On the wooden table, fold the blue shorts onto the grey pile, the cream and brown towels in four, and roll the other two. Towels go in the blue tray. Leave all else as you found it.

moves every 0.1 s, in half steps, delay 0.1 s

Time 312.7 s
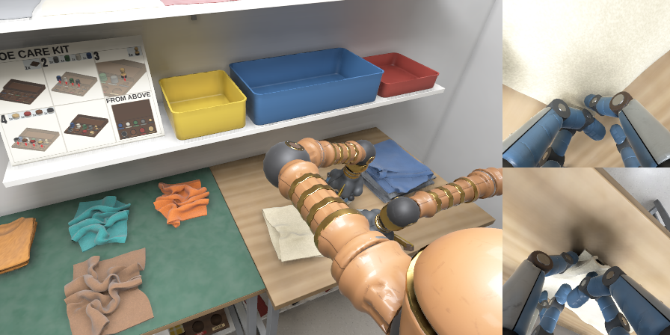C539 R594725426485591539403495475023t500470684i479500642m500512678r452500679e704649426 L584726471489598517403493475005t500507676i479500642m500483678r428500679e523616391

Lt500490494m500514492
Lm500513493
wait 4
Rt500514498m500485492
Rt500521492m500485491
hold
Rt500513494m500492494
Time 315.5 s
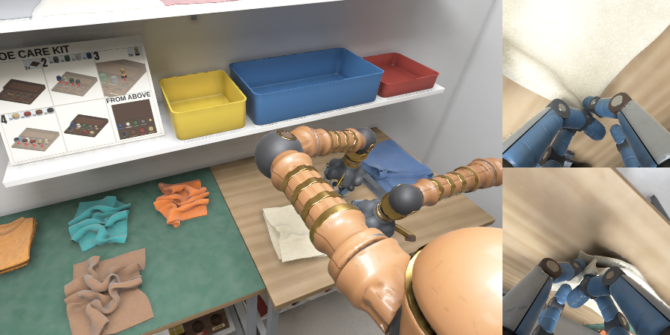C539 R591714426484591538403494475002t500485680i479500642m500507675r452500679e701645429 L581713471489598517403493475003t500506676i479500642m500484677r428500679e518609390

R487490493501500496500 L487488493501500496500
R476480490503500492500 L473478490502500490500
R469476488504500487500 L465474490503500489500
R469476491504500487500 L468476490503500489500
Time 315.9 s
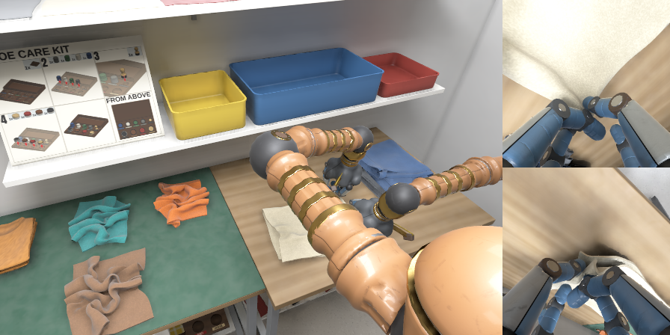C539 R589712425487591539403497475002t500485680i479500642m500507675r452500679e696644431 L579711470492598518403497475003t500506676i479500642m500484677r428500679e513608388

R472476491503500489500 L470478490502500490500
R473476493503500489500 L472478491502500490500e462494478
R473476490503500489500 L473476490503500489500
R472478488503500489500e435468519 L470476490503500489500
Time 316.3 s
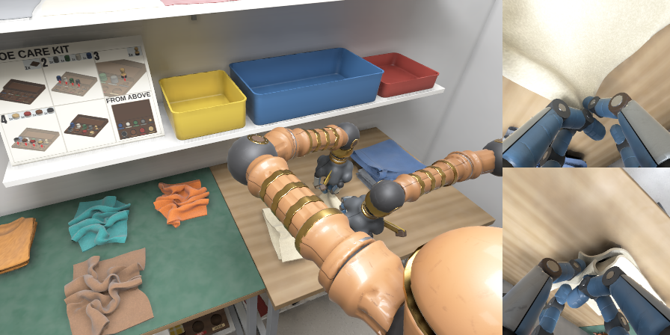C539 R583706424495591541404506474002t500485680i479500642m500507675r452500679e682640434 L572706468500598520403505475003t500506676i479500642m500484677r428500679e503606382

R468486487502500490500e430454523 L466484488503500489500e458508471
R463486491503500489500e426440519 L462488490503500489500e456504473
R463488491503500489500e422438512 L461488491503500489500
R462490490503500489500e424442508 L463490488503500489500
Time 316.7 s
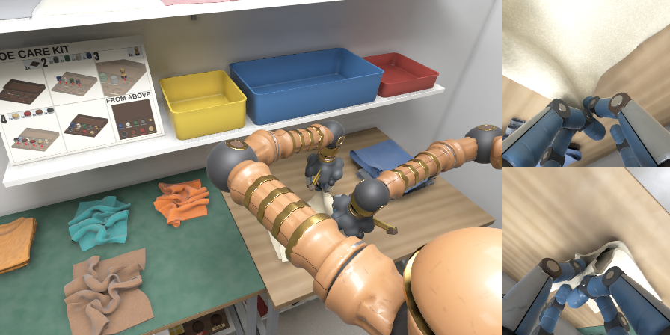C539 R576703422502590543404514475002t500485680i479500642m500507675r452500679e667630438 L565702466508597522404513475003t500506676i479500642m500484677r428500679e492606376

R462490490503500489500e424444502 L463490488502500490500
R465490490503500489500e428444498 L463492491502500490500
R465490490502500490500e428446492 L463492491503500489500
R463492491502500490500e435468488 L465492490502500487500
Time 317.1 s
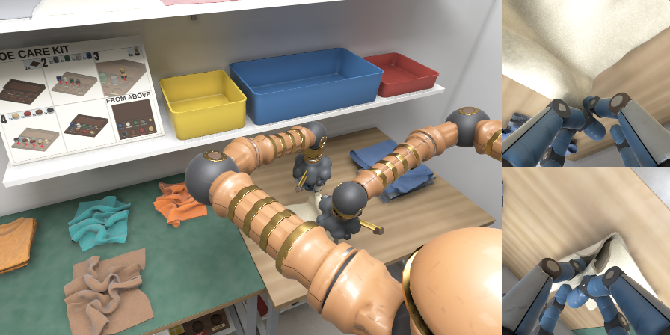C539 R568701420510588545406524475002t500485680i479500642m500507674r452500679e649618438 L557701465516596524406522475003t500506676i479500642m500484677r428500679e483607368

R462498490503500489500e435490482 L462498490502500487500
R463508488503500489500e432484479 L462508490504500487500
R462512490503500489500e424474474 L462512490504500487500
R461510491504500487500e431488472 L461512488504500487500
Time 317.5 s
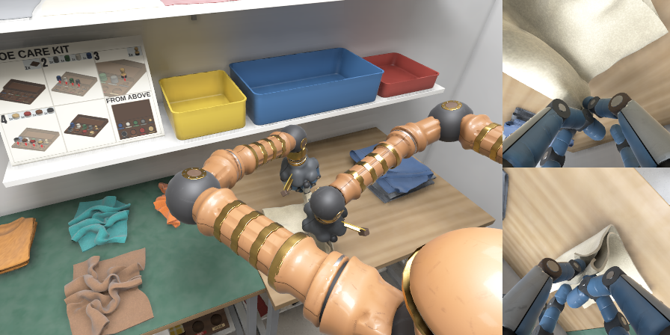C539 R559701418518586547408532476002t500485680i479500642m500507674r452500679e633612434 L548701463525593526408531476003t500506676i479500642m500484677r428500679e475612359

R462510490504500487500e438502471 L462512490503500486500
R463512488503500489500e437510467 L462512490503500486500
R462510490503498489500e438496465 L463512491504500487500m500513493
R465512490503498489500e434484461 L463512491503500489500
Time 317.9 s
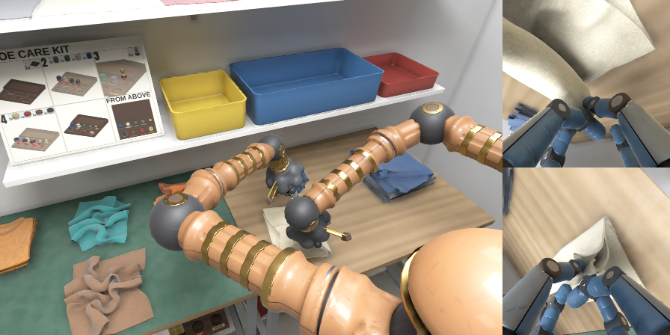C539 R550704416527583549412542477002t500485681i479500642m500507674r452500679e618610427 L539704460535589528412541477003t500506676i479500642m500484677r428500679e469619349

R470514493504500490500e445494464 L469516491502500490500
R475520494503500492500e459514470 L475520494503500492500m501513493
R477522494502500493500e462522470 L477520494503500492500
R477520494502500493500 L479520495502498493500
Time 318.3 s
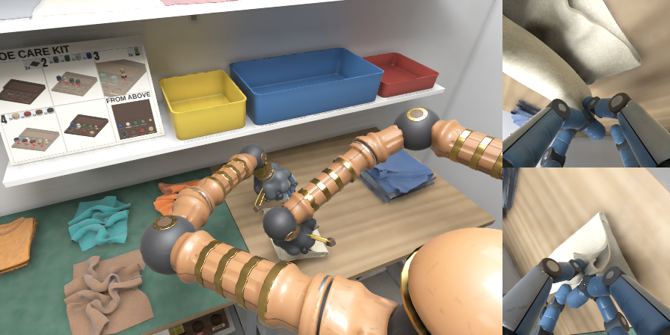C539 R543708415534579551416550478002t500485681i479500642m499507674r452500679e606610419 L532708459542586530416549478002t500506676i479500642m499484677r428500679e466626342

R477518494503500494500 L477520494503498494500
R480522494503498494500 L479522493503500494500
R479522493503498494500 L477522494502500493500
R479518495503500494500 L479520495502500493500
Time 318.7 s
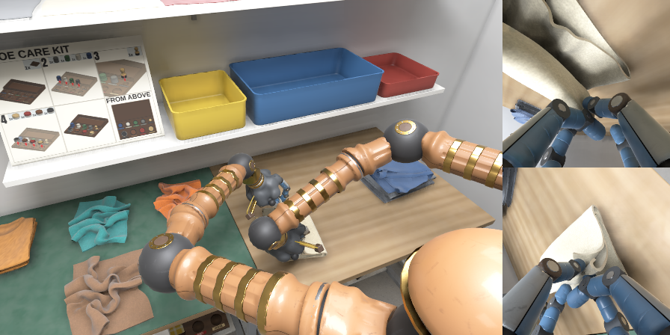C539 R537713414538576552419555479002t500485681i479500642m499507674r452500679e598614412 L527713458546583532419554479002t500506676i479500642m499484677r428500679e465633337

R489510497501500496500 L487510496501500496500
hold
R504498499 L504498499
hold
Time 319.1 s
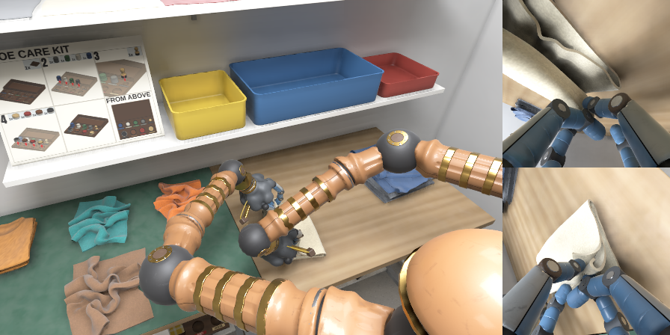C539 R534716413541574553421558479002t500485681i479500642m499507674r452500679e594617408 L523715457550580533421557479002t500506676i479500642m499484677r428500679e466637334

hold
hold
hold
R503498497 L504496499
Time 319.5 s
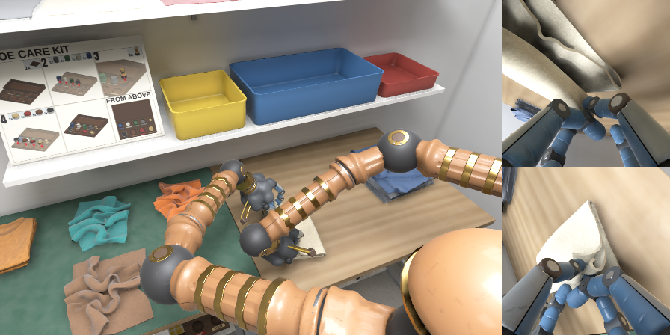C539 R534716413541574553421558479002t500485681i479500642m499507674r452500679e594617408 L523716457549581533421557479002t500506676i479500642m499484677r428500679e466637334

hold
R504498499
hold
hold
